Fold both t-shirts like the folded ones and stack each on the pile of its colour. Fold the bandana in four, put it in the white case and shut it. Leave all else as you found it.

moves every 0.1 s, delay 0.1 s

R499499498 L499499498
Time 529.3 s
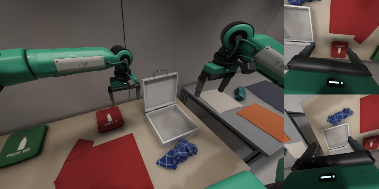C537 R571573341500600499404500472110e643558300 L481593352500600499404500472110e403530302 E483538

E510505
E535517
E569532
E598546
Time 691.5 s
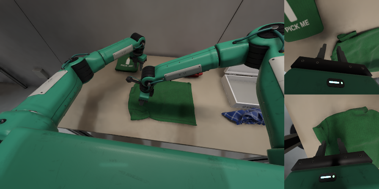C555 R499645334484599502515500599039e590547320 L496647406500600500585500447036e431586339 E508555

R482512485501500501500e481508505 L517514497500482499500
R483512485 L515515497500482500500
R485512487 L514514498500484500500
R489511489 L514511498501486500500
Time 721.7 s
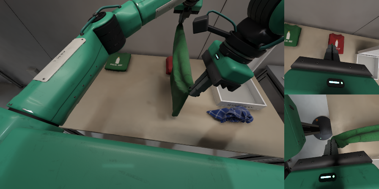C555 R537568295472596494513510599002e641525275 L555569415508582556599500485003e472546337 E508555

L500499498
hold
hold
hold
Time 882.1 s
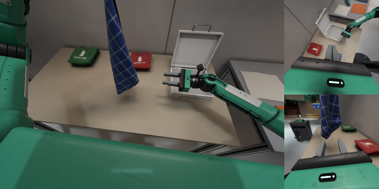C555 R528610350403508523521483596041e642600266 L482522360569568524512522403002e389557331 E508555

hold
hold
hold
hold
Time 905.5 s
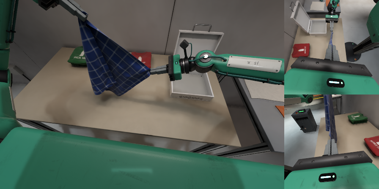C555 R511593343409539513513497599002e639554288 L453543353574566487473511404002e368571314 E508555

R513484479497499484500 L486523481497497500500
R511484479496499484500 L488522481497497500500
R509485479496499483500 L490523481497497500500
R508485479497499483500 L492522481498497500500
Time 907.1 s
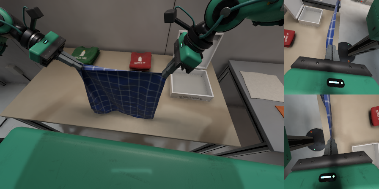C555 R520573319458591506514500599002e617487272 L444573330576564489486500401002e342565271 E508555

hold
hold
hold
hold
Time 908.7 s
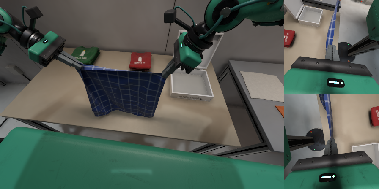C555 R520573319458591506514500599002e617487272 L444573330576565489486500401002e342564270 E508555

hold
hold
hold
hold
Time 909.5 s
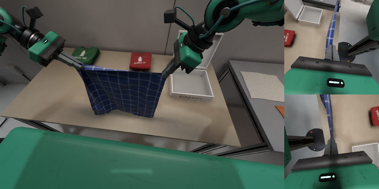C555 R520573319458591506514500599002e617487272 L444573330576565489486500401002e342564270 E508555

hold
hold
hold
hold
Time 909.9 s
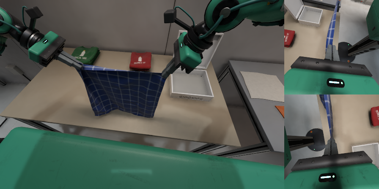C555 R520573319458591506514500599002e617487272 L444573330576565489486500401002e342564270 E508555

hold
hold
hold
hold
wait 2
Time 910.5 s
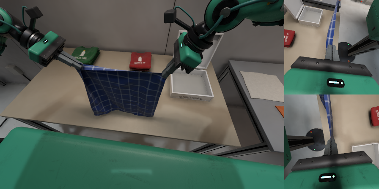C555 R520573319458591506514500599002e617487272 L444573330576565489486500401002e342564270 E508555

hold
hold
hold
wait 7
R501500491 L499500491
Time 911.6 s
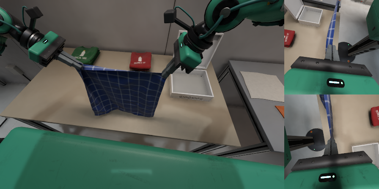C555 R520573319458591506514500599002e617487272 L444573330576565489486500401002e342564270 E508555

R499501482 L498502482
R498504471 L497504471500500500500
R497509466e495491490 L496509466e498437458
R499519476499500500500e492496501 L497518476498499501500e501462475
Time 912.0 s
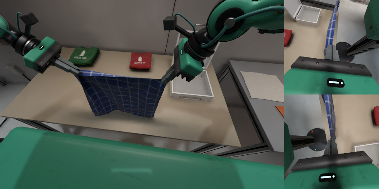C555 R519575311458591506514500599002e617485269 L443575322576564489485500401002e340550261 E508555

R500528493496500500500e492505517 L499527492495498501500e501495498
R502532510493500500500e495515529 L500532509490497501500
R503532519492500500500 L502533519488496502500
R504530521493500500500 L503530521488496503500
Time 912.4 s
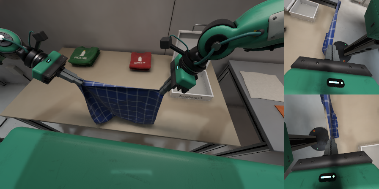C555 R519586310458591500515506599002e614486275 L442586321576564485489490401002e340545258 E508555

R505528521494500499500 L504527520489496503500
R505525522494499498500 L504525522489496504500
R505523525495499498500 L504524525490496504500
R505522528495500498500 L504523528491496505500
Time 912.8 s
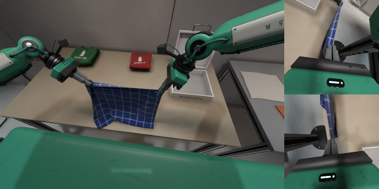C555 R520598320460591491514516598002e613497288 L444598331574564478495473404002e343570271 E508555

R506522529495500498500 L504522528492496505500
R506522529495500498500e491523523 L504521528492496505500
R505522528496499498500 L504521528492496505500
R505521528496499498500 L504521528492496505500
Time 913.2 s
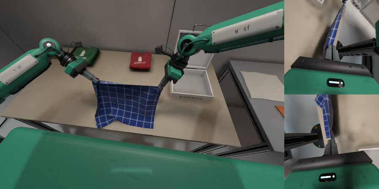C555 R522608332462591483514523596002e610508298 L445608343571566474502461408002e351586282 E508555

R505522528496499498500 L504522528492496504500
R506522528496500498500 L504522528491495505500
R505522528496500498500e492531518 L504522527491495505500
R505521528497499498500e493536518 L504521527492496505500
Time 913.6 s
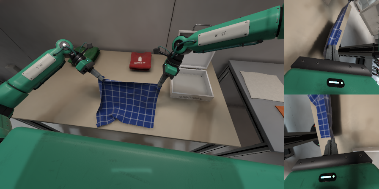C555 R524618344465591477514529595002e606519306 L447618356568566469511449415002e360594293 E508555

R506522528497499498500e491536517 L504522528493496505500
R506522529497500498500e485530516 L504521529494495505500
R506522529498500498500e482527515 L504522528494495505500
R506522529e482527514 L504522528495495504500
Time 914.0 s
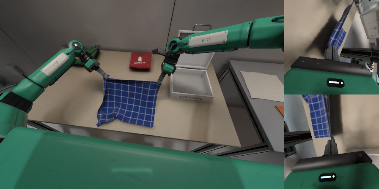C555 R525628357467590472514534593002e602532313 L449628368566567466519441422002e369599303 E508555

R506522529500500498500e480526513 L504522528496495504500
R506522529e478525512 L504523528497495504500
R506523529501499498500e478529511 L504522529497495504500
R506523529e478530509 L503523529497496505500
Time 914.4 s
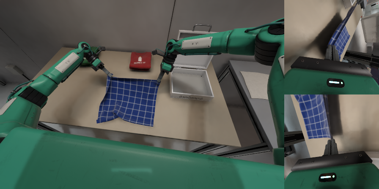C555 R527638369469590471514535593002e595543318 L451638380565568465527437428002e380601311 E508555

R505523528502500498500 L504523529497496504500
R506523528502500498500 L504524527498496504500
R506524528502499498500 L503524527499496504500
R506524528503499498500e470540503 L503524526500495504500
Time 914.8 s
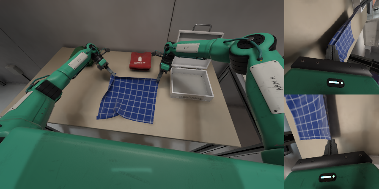C555 R529649381471591472514533593002e585555322 L453648393563569466535435432002e393602320 E508555

R506525526505500497500e470540502 L503525526501495504500
R506523523506500497500 L503523523502496504500
R505520519506500497500 L503520519503496504500
R504514514505500497500 L502515513503497503500
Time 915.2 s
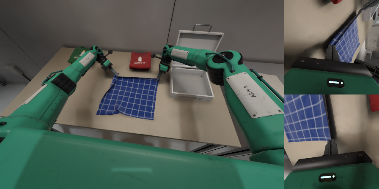C555 R530660392474594477514527595002e574570323 L454659404562572470541437434002e408599328 E508555

R503509509504500498500 L501510508502498503500
R503503504 L500504503
R503500500502500499500
hold
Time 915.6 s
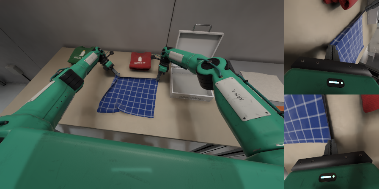C555 R531664396476595481514523596002e567576322 L455664408561574473545439434002e417597332 E508555

L500497497
R502496498 L500496496
R501490493500500500500 L499491492500499500500
R501482487499500501500 L498484486499499499500
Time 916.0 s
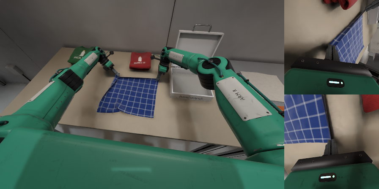C555 R531664396476595481514523596002e567576322 L455663407561575473545440434002e416597332 E508555

R499473479498500502500 L497475477498499499500
R498467472498500502500 L497467471498500498500
R498464469499501502500 L496465468498500498500
R498464468500501503500 L496465468499500498500
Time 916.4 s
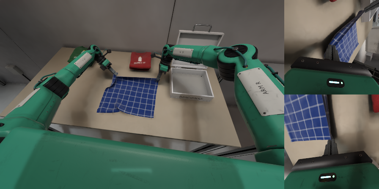C555 R530653387474594479514525596002e580564322 L454653398563573472544437436002e400601324 E508555

R498465468e529465491 L496466467500500498500
R497466468501500502500e524466491 L496466467501501498500
R497466468502500502500e522467490 L496467467502502498500
R497467468502500502500 L496467467503502497500
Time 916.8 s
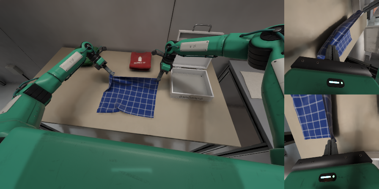C555 R528640374471594481514524596002e594548319 L452640385564572472543437435002e383601314 E508555

R498467468502501502500 L496468466504502497500
R497467467502501501500 L496468467504502498500
R497466467502500501500 L497467467503501498500
R497467468502500502500 L496466467502501497500
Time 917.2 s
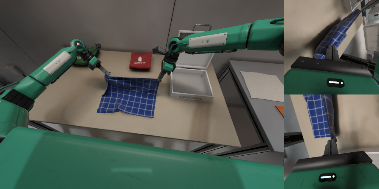C555 R526627361469594484514521597002e603534313 L450627373566571475539440431002e371598305 E508555

R498466469503500502500e515473483 L496467467502501497500
R498466468503500502500e513472482 L497466468503501498500
R497466468502500502500e513474482 L497466468503501498500
R497466468502500502500e513476481 L497465468502501498500
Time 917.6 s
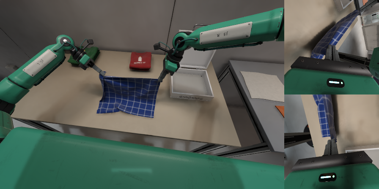C555 R524614348466593488514517597002e610522306 L448613360568570478537441428002e361592296 E508555

R497465469502500502500e512477480 L496466468502501498500
R497465469502501502500e512478479 L497466468502501497500
R497465468503501502500e512478478 L497465468503501497500
R497466468503500503500e512479477 L497466467503502498500
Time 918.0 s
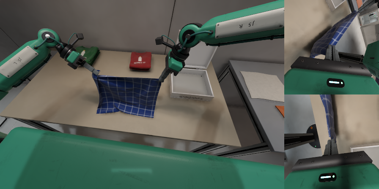C555 R522600336464593492515515598002e615512297 L446599348571568480534442426002e353584288 E508555

R497466469503500503500 L497466467503502497500
R498466470503500502500 L497466468503501497500
R498466469504500502500 L497465469504501497500
R497467469504500502500 L497465468504501497500
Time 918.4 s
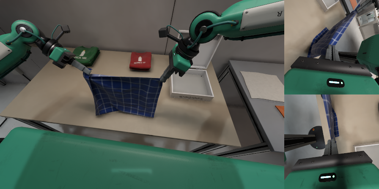C555 R521586324461592496515510598002e619503287 L444586336573566483531445422002e346574278 E508555

R497467469504500502500 L497466468504502497500
R497467470504500503500e509485474 L497467468505502498500
R498470473504500503500e509487474 L498469471505501499500
R499474476504500502500e507490478 L498473474504500499500
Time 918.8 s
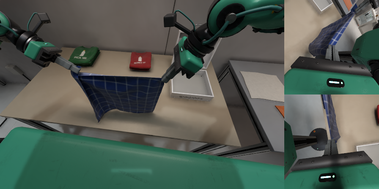C555 R519572312457590503515504599002e623496276 L442572324575565486528450418002e340557265 E508555

R500481482503500502500e506493483 L499480480503500499500
R499487488503499502500e504496489 L499486485502501500500
R500493494e503499495 L500493491
Re501500499 L500497496
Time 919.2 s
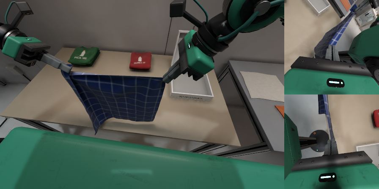C555 R518565306455589507514500599002e626492268 L441565318576564489528453416002e339543254 E508555

hold
hold
hold
hold
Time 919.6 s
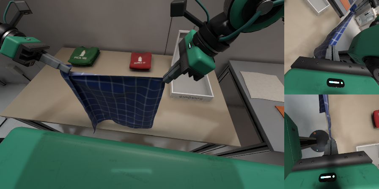C555 R518565306455589506514500599002e626492267 L441565317576564489527453416002e339542253 E508555

hold
hold
hold
hold
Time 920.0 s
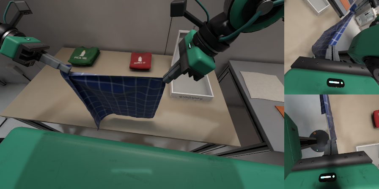C555 R518565306455589506514500599002e626492267 L441565317576564488527453416002e339542253 E508555

hold
hold
hold
hold
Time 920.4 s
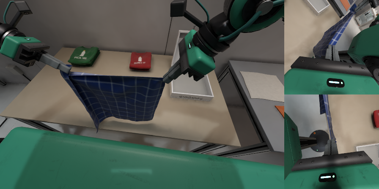C555 R518565306455589506514500599002e626492267 L441565317576564488527453416002e339542253 E508555

hold
hold
hold
hold
